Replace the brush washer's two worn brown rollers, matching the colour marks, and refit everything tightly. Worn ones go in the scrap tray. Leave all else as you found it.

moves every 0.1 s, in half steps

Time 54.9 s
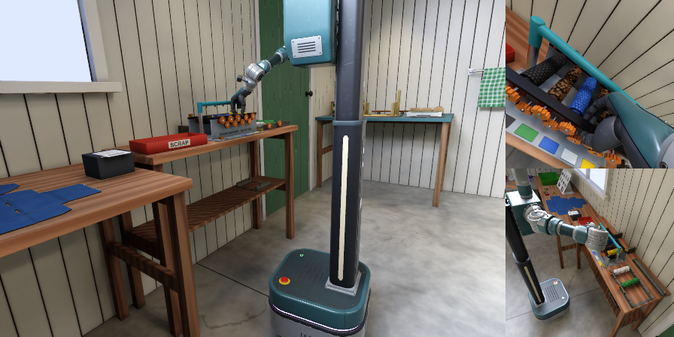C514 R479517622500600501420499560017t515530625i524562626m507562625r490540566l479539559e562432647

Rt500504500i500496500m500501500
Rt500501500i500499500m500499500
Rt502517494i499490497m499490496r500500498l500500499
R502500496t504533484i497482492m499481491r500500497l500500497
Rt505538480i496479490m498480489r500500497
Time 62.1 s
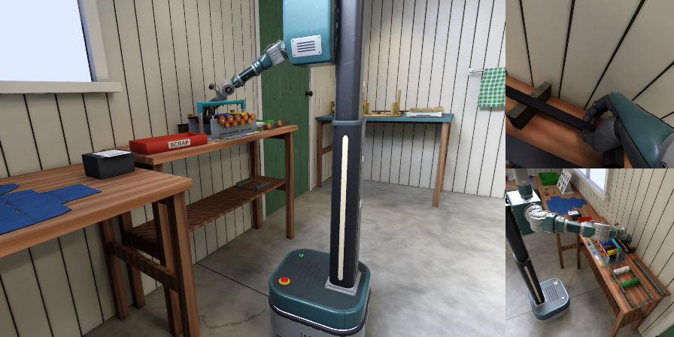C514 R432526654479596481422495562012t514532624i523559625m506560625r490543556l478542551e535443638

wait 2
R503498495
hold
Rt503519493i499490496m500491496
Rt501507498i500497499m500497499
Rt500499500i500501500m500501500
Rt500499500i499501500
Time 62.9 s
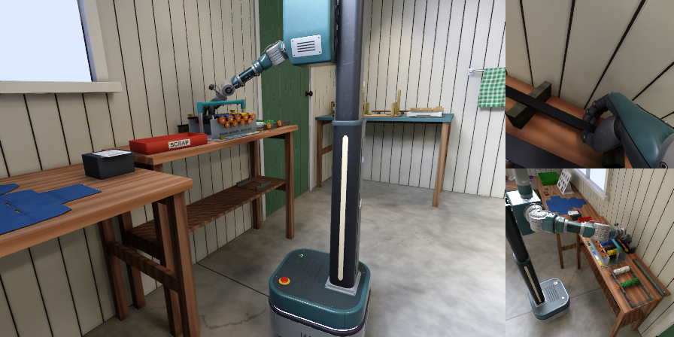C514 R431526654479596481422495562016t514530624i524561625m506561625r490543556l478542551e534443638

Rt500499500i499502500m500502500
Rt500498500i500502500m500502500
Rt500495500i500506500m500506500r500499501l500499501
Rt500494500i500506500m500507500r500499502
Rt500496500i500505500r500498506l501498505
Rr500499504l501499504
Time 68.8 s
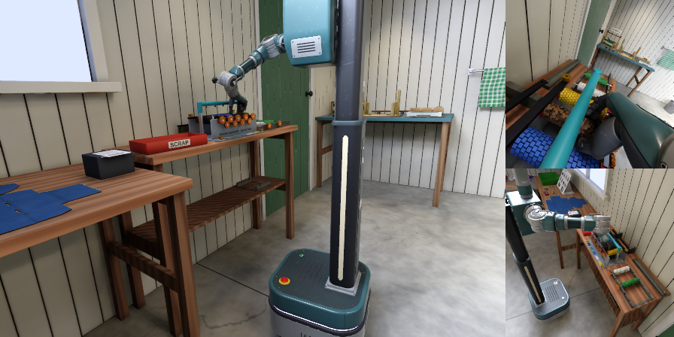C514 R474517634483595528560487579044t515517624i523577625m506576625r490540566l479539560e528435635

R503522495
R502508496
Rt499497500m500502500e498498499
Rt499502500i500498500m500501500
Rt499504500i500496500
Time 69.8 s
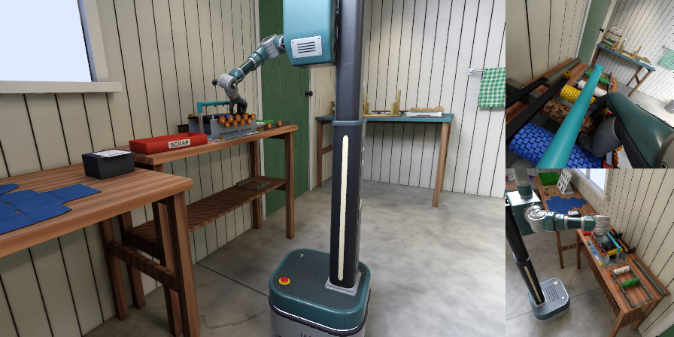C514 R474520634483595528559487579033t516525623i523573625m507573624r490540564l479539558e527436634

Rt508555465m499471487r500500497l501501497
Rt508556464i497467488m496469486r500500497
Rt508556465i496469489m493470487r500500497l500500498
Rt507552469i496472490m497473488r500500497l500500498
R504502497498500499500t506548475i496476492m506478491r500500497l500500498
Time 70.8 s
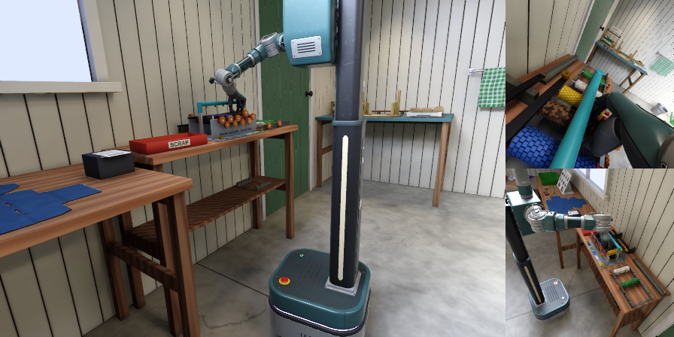C514 R474515634495598519559488580034t516524624i524573625m506573625r490541556l478541551e527434635

R503478495494500490500t502526492r499502499
R508480493t503531489i498484496m500485495
R513484487t504539484i497480495m500481493
R523486480t505543480i497478493m500479491
R531488475501502503500t505544479i497477493m500478491
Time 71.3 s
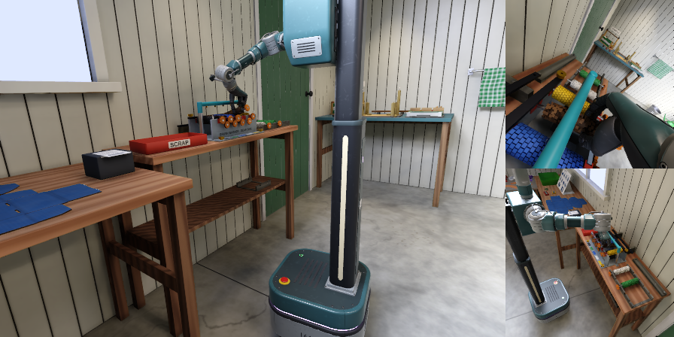C514 R478512631497599517559488580033t516524624i523572625m506573625r490543556l478542551e528431635

R544486466504500506500t505543480m500479492
R553482457505500507500i498478493
R562476453507500508500t504541482i498479494m499480493
R560472452507500508500t504537485i498481495m499482494e521488511
R553472457507498508500t504534487i497483496m499484495e512478504
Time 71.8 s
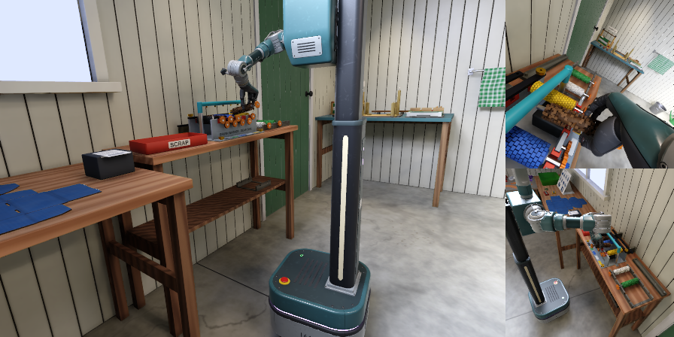C514 R491507621490597522559488580033t516524624i524572625m506573625r490543556l478542551e534429638

R545472464505498507500t503531488i497485496m500485495e504466497
R531476473504500506500t503530489m500486495e502470496
R521482481503500504500t503528490i499486496
R513490488t503532488i499484496m500485495
Rt504535486i498482495m500483494
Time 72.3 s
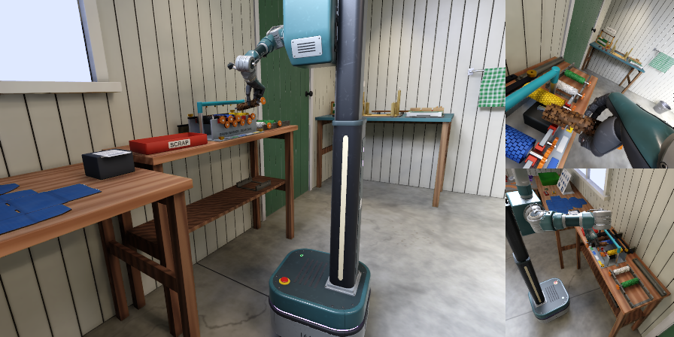C514 R497503616487596524559488580033t516524624i524572625m506573625r490543556l478542551e535424638

Rt504538485i498481495m500482494
Rt504538484
R500496496502500501500
R495492484505500507500e483490489
R488488471509498513500t504536485e463476475
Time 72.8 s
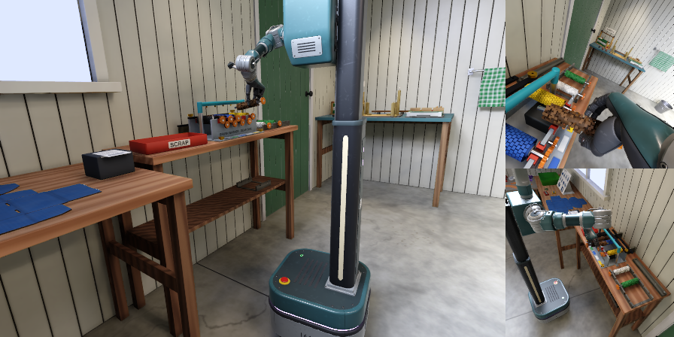C514 R497502615484595526559488580033t516525624i524572625m506573625r490543556l478542551e533423637

R470488444511496514500e436478459
R452488422508494511500e412476435
R437492408505492507500e405480423
R432496408503492504500e410474412
R435498407500492500500e421484413
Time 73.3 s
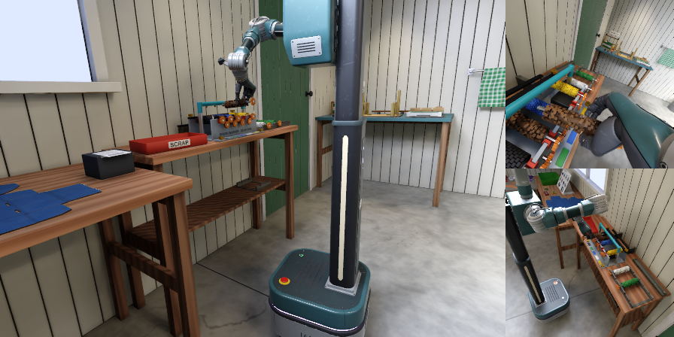C514 R482500595476592530555488582033t516524624i524572625m506573625r490543556l478542551e512417620

R436496409500492500500e433496419
R437498408499490502500
R434498408499490502500
R432498412499484502500
R432498421499476502500e466534447
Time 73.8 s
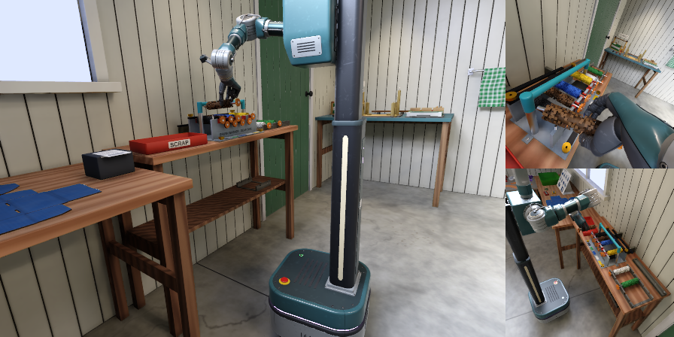C514 R466500574473592527548488587033t516524624i524572625m506573625r490543556l478542551e497419600

R443498444499468502500e482540478
R457500469499464502500e494524495
R465500485501460503500t504535486i497482495m500483494e502494501
R468498488501460503500
R467498486499460502500
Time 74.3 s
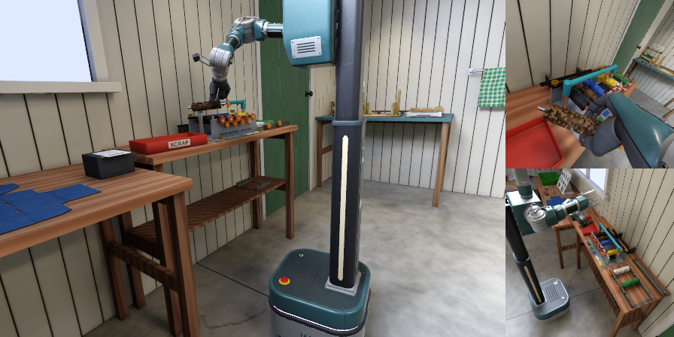C514 R453501565465592516515488598033t516524624i523572625m506573625r490543556l478542551e495422596

R465498485499460502500t504536486
R463502481499460502500t504537485i498481495m500482494
R458504477499462502500
R450506470496462503500e499506502
R442506464496462503500e501524512
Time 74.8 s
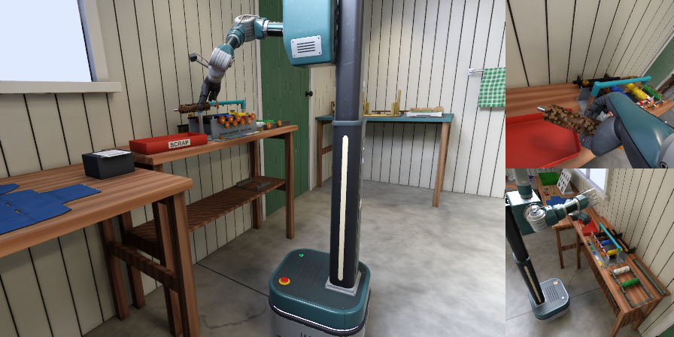C514 R441502559462592502481490598033t516524624i523572625m507573625r490543556l478542551e495420596

R438508459494462504500e498534508
R436510459494462504500
R434510458494462504500e497526501
R433512455492462503500e498538504
R433510455492462503500t505536486i498482495m499483494e498548504
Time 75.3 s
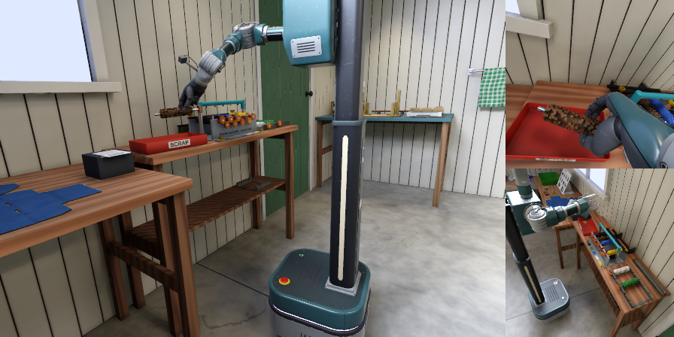C514 R424506547464592484449495586033t516524624i523572625m507573625r490543556l478542551e494428597

R432510457492462503500e498552504
R436526459493464501500
R442542464495468502500e503586495
R462550474496480503500e507596495
R485552490497492501500t504537485i498481495m500482494e511584496
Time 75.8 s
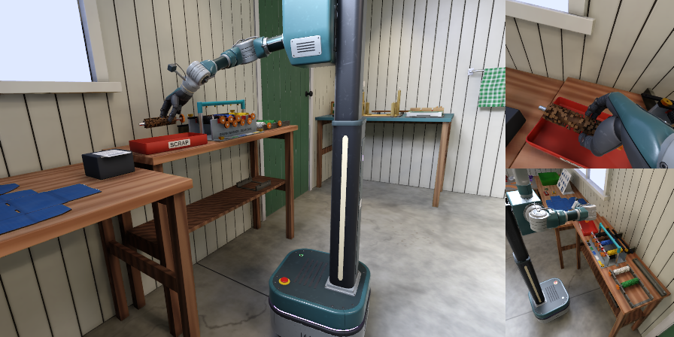C514 R410515539470591471429498570033t517524624i523573625m506573625r490543556l478542551e494446595

R497530496e506546496
R503512499
hold
R503498499499500502500
hold
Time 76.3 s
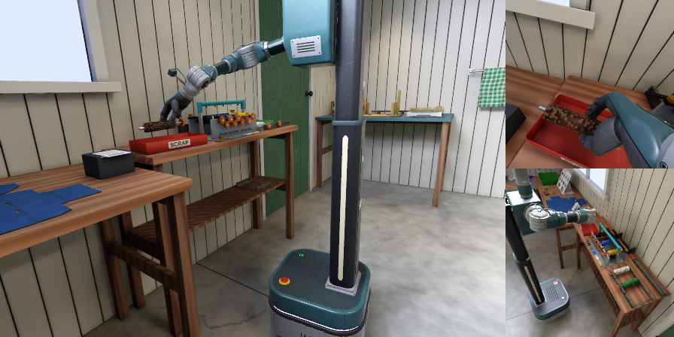C514 R410518539469591471428499570033t516524624i522573625m507573625r490543556l478542551e495452595

R503498499
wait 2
R503498499
R504498500
hold
Rt503537485i499481495
hold
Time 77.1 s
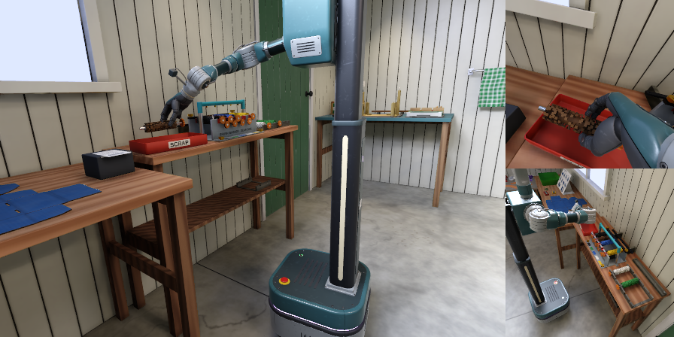C514 R410518539469591471429499570033t516524624i523572625m507573625r490543556l478542551e495452596

hold
R502518501497500501500
R503540504496500503500t503536486i498482495m499482494
R504558504496500503500
R504556504496500503500e512548495
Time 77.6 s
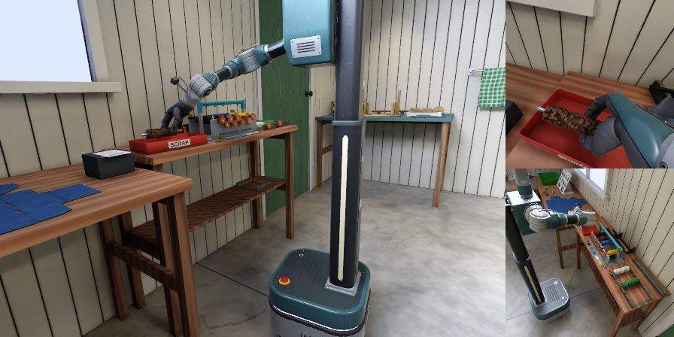C514 R410527540469590469428499570033t515525624i523572625m507573625r490543556l478542551e496456595

R504552502e515558492
R503544499499502502500t504535486m499483494e514550489
R503534499e510536489
R501524498e507526490
R501512498
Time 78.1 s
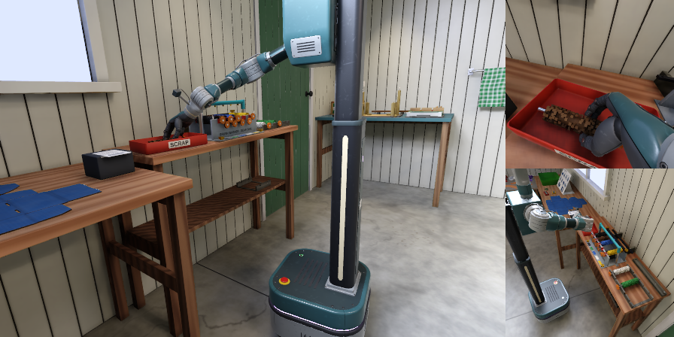C514 R410537540468589468429499570033t515525624i523572625m506573625r490543556l478542551e499467593

hold
R503500499t505536485m500482493
hold
Rt503528491i499486497m500486496
R503500499t500510498i499495499m499495499
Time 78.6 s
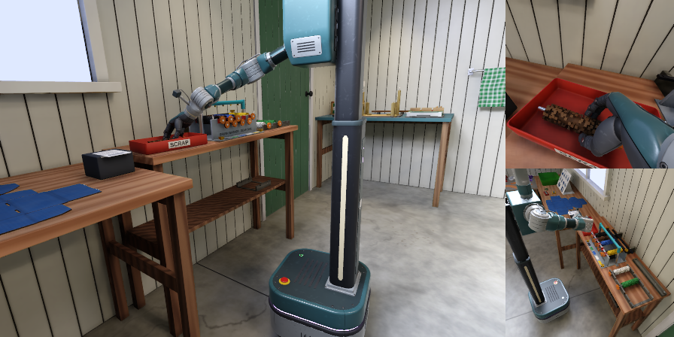C514 R410537540468589468429499570034t516524624i524573625m507573625r490543556l478542551e500468593

Rt499500500i500501500m499501500
Rt499499500m500502500
Rt499499500i500502500m500502500
Rt499499500i500502500m500502500
Rt500495499i500505500m500504500r500499501l500499501
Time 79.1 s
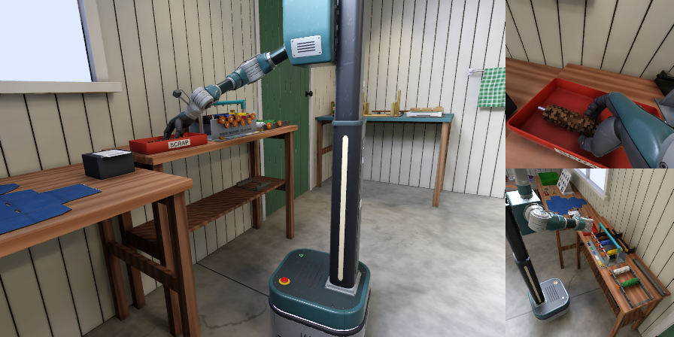C514 R410537540468589468429499570040t515521624i523576626m506576625r490543556l478542551e500468593

Rt500494500r500497503
Rt500496500i500501500m500501500r500498506l501498505
Ri500498500m500498500l501499503
R501496498r500500503l501499506
R505478503r500500502
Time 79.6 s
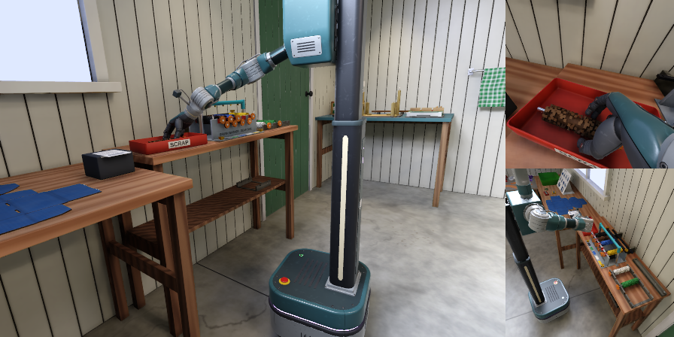C514 R410537540468589468429499570046t515516624i523577626m506577625r490540562l479540556e500468593

R508456506t500501500r500500502l500499504
R513438509r500500502
R519430507r500500502
R527416500r500500502
R537404494
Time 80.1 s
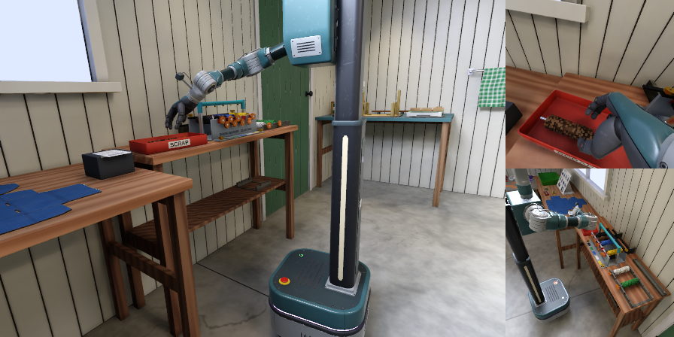C514 R415519541467589468429499570045t515517624i523577626m506577625r490540565l478539560e500459601

R547400501502508501500
R552406513503516499500
R552436531504526497500
R548464547504534497500
R544486554504540497500
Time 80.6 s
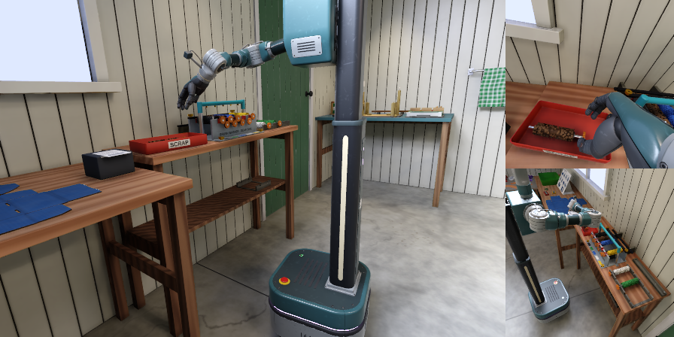C514 R428502549462590478445498583045t515517624i523577626m506577625r490540566l478539560e502450608

R541490557504540496500
R541492557504540496500
R541492557504540496500e507492513
R542492555504540496500e502472510
R542492555504540496500e496450504
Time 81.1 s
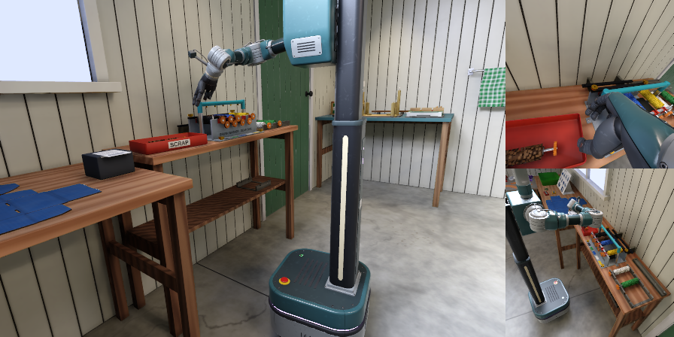C514 R438500564460592494477496597045t515517624i523577626m506577625r490540566l478539560e504447612

R539492556504540496500e497446505
R539492556505540494500e498444504
R539492556504540493500e499446506
R541492557504540493500
R541492557503540495500
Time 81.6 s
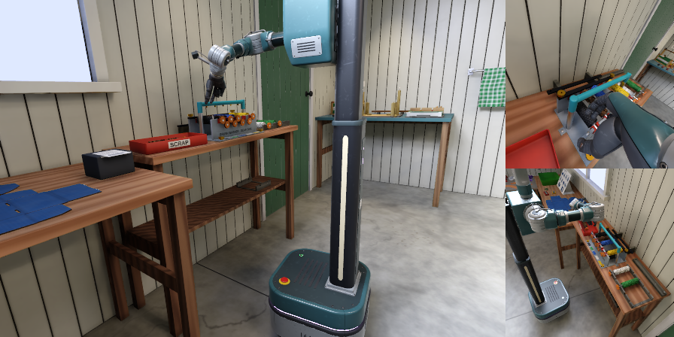C514 R449498580465593511512493599045t515517624i523577626m506577625r490540566l478539560e505434615

R539490556503540495500
R538490557503540495500
R539490556504538493500
R539492556504538493500
R536496557501538494500
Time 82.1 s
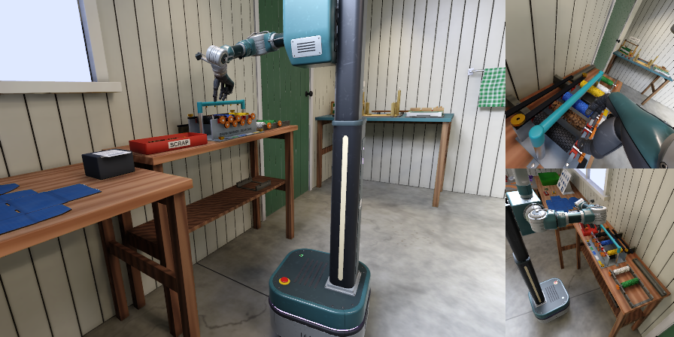C514 R459495596475594523544490589045t515517624i523577626m506577625r490540566l478539560e510435620

R524518559501536494500e494392481
R510542559500530496500e476372454
R493544546503520499500e480438465
R488546523501508498500e488516489
R493530510e491524495
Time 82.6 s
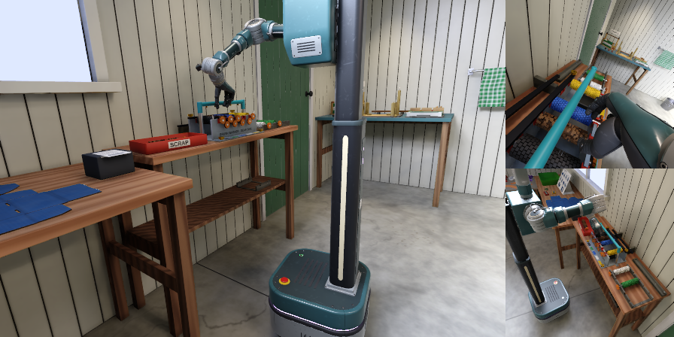C514 R459505607482594528559488580045t515517624i523577626m506577625r490540566l478539560e507420616

hold
R502500496500500500500
hold
R498502499
R491518504
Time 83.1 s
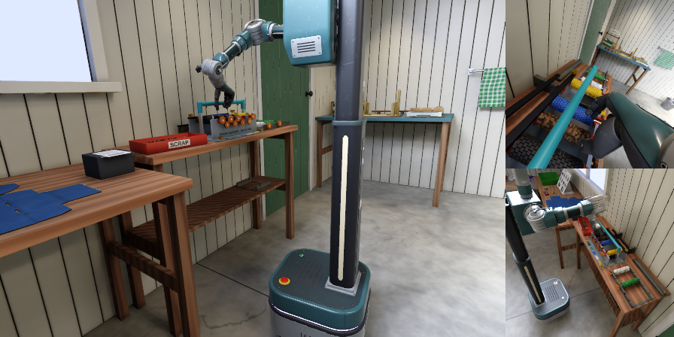C514 R459506608482594527560488579045t515517624i523577626m506577625r490540566l478539560e507421615

R485536508
R485548508
R488550505500500500500e494550499
R495544502e498552504
R500536500e500544504
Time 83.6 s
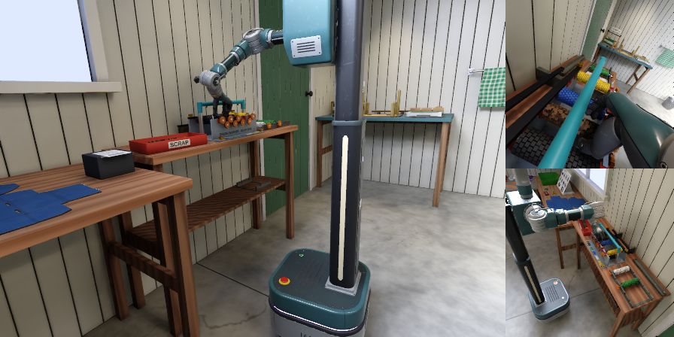C514 R456518610483595527560488579044t515517624i523577626m506576625r490540566l478539560e505431615

R502520496
Rm500502501
Rt499504500i500495500m500502501
Rt499504500
R503508499t499504500i500495500
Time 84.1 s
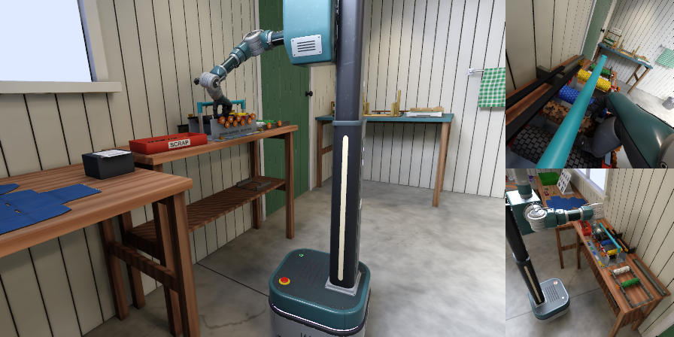C514 R456519609482594528560488579037t515521624i524574626m507574625r490540566l478539560e504434614

Rt500499500i500499500m499501501
Rt502523494i499487497m499489497r500500499l501501499
Rt505545480i497475492m499478492r500500497l501500497
Rt509558464i496467487m498471486l501500497
Rr500500497l501500497
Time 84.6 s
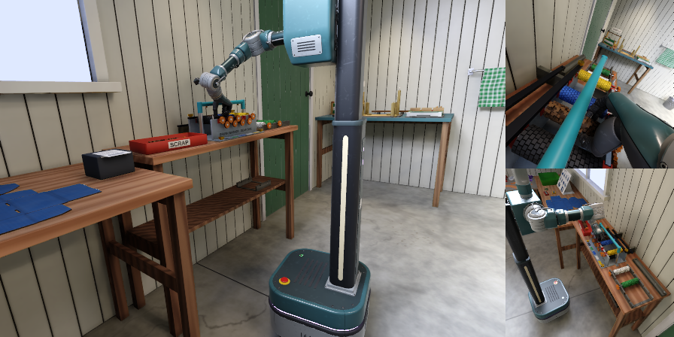C514 R455519610482594528559488580032t513525624i517572625m501572624r490540563l479539557e504434614

Ri500466486m501470485r500500497l501500497
Rt512555465i504467487m506471486
Rt510552470i504469489m505473488r500500497l500500498
Rt507547476i499473491m503476490l500500498
Rt505542481i493479493m502480492r500501497l500500498
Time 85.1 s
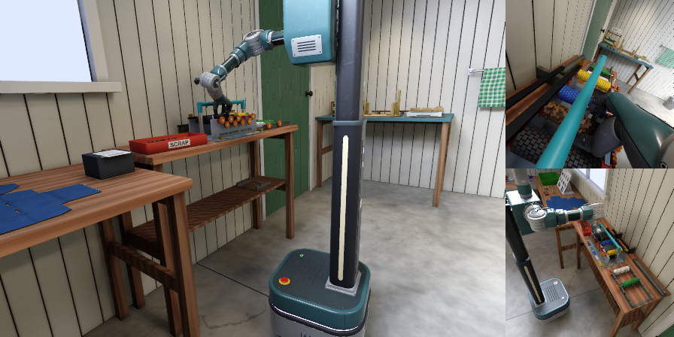C514 R456519609482594528560488579032t514524624i527570625m505572625r490540559l479539553e505434615

R502502501496502496500t504535486i494483495m502484494r500501497l500501498
R500492500490502488500t503527491i495486497m500488496l500501498
R500482500488502485500t502518495i497490498m501492497r500501497l500501498
R501472498487502482500t502513497i498493499m501494498r500501499l500501499
R504470497488502485500t503515497i498492499m500493498r499502500
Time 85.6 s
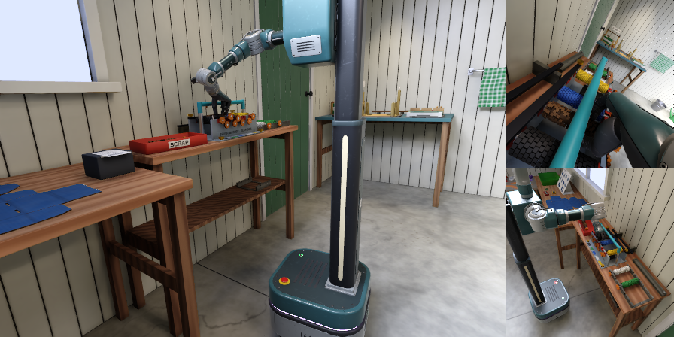C514 R456516610493598520560488579034t514523624i524571625m507572625r490541555l478541550e505432615

R504476496492502489500t503524493i498487497m500488496l500501500
R506480492496500494500t505537486i498481494m499483493l500501501
R512486490t506543481i497478493m499479492
R520488483t506544480i497477492m498478491
R527488478501500503500
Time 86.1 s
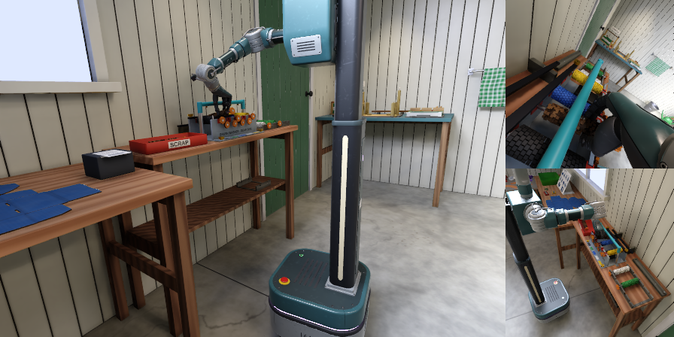C514 R459512607497599517559488580032t514524624i523570625m506571625r490543556l478542551e506430616

R538486470503500504500t507542482i498478493m499479492
R551482461505500507500t506539484i498480494m500481493
R559480454507500508500t505534487i498483495m500484494l500500499
R560476452507500508500t504529491i499485497m500487496e505478503
R557472455507500508500t503525493i499487497m500489497e498462490
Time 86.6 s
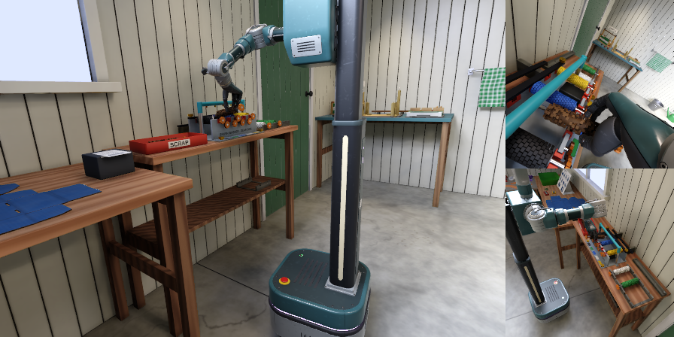C514 R471508599491597521559488580032t515523624i523570625m506571625r490543556l478542551e508426618

R548472462505500507500t502523493i499488497m500490497e497456487
R538474470504500504500t502520495i499490498m500491498r500501500
R526480480503500504500m500491497
R515488488t501512497i500494499m499493499
R505496494502500501500t498485505i501507502m500504503r500498507l501498507
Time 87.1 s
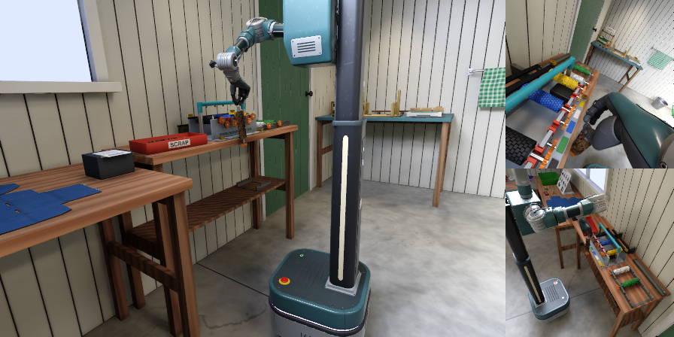C514 R479502593486596524560488579001t517544620i523559623m506561623r490543556l478542551e508419617

Rt498483505i501508502
hold
Rm500502500r500500502
Rr500500502l500500502
Rr500500502
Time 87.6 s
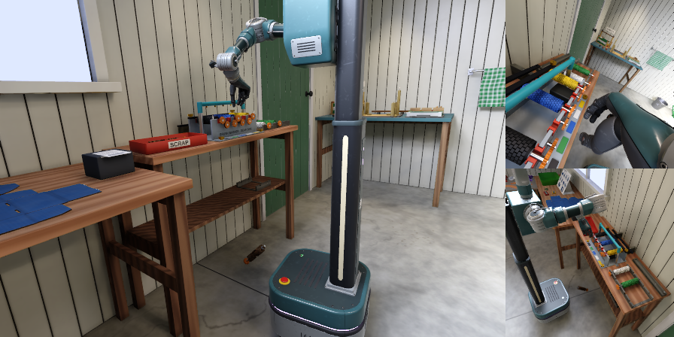C514 R479502592486596525560488579025t515527624i524567625m506567625r490541564l478540558e508419616

hold
Rr500499501l501500501
hold
Rr500499501l501499501
hold
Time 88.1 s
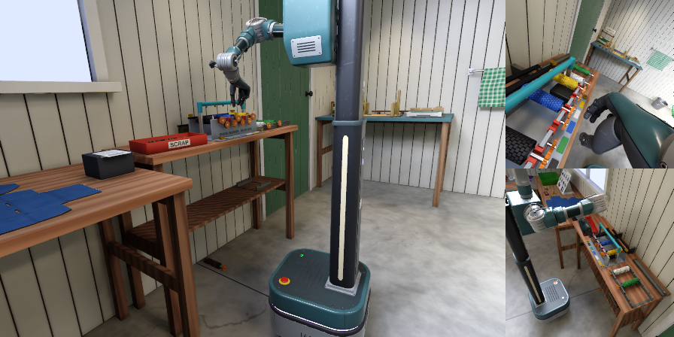C514 R479502592486596525560488579026t515526624i524567625m506568625r490540566l479539560e508419616

hold
hold
R513506488499494502500t500496500i500504500m500503500
R526514480497486501500t500491500i500509500m500509500
R542524470496476500500t500486500i500514500m500514500
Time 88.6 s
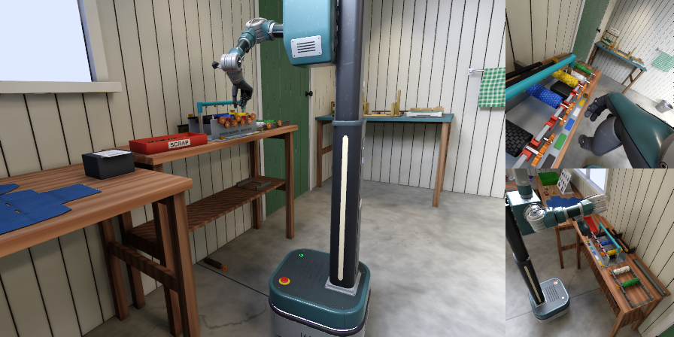C514 R482505590484596523554489583038t515520625i524574626m506574625r490540566l479539560e508420617

R553532462494470499500t500487500i500513500m500513500
R560536456494466499500
R560536456493464501500
R560536456492464498500
R559536458492466498500
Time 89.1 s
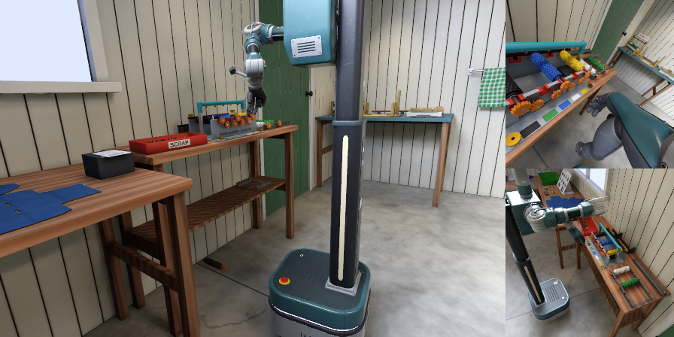C514 R497514580480597511526494596059t515510625i524584626m506584625r490540566l479539560e506425615

R559536458492468498500
R557534459494468499500
R544526466496474498500
R531518475496482498500
R515510488
